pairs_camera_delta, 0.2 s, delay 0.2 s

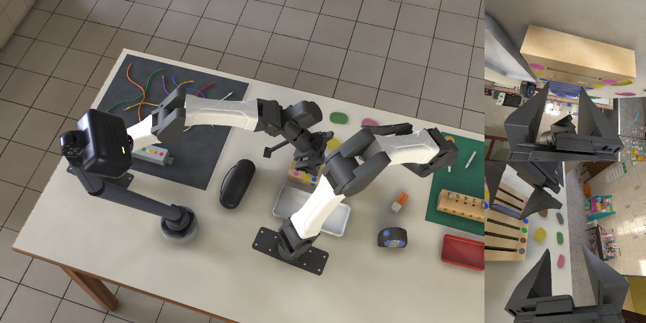R 322 -63 1444, -44 -44 78, 4 -88 -47, 58. L 211 11 1531, 69 56 45, 36 -81 46, 55. Camera 2147, -4 -49 -87

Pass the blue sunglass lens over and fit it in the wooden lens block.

R: rotation rx=+0.0 ry=-0.1 rz=+0.0 | L: position x=+0 y=-2 z=-3 grip=-3
